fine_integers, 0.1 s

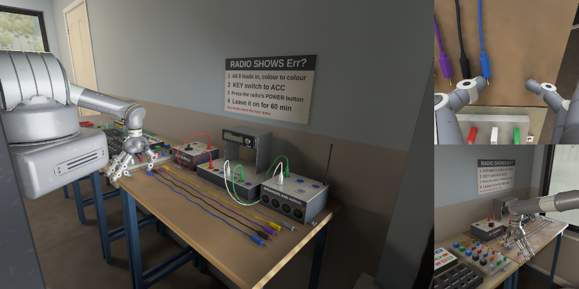R 564 168 878, 0 0 -100, -88 47 0, 64, tips 0 -45 170, 30 122 159, 0 42 172, -30 125 157. Base. Camera -263 -508 1323, 90 32 -29, 34 -94 1
56442,16824,87778,16139,-26948,18,6446,0,-4538,16994,3034,12213,15933,0,4237,17186,-3034,12481,15681,0,0,0

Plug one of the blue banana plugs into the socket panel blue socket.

55576,16870,87814,16597,-26662,11,6393,0,-4468,16996,3034,12549,15604,0,4191,17160,-3034,12436,15692,13,0,-1
